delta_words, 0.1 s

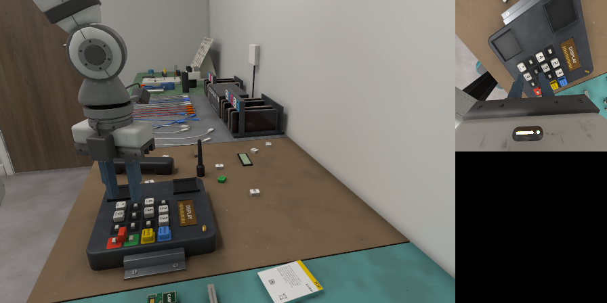R -176 255 417, 0 100 1, 98 0 -20, 32. Base. Camera 339, 0 40 92, 100 0 0

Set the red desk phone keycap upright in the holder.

R right 6 up 3 near 31 cw 27 B500500500
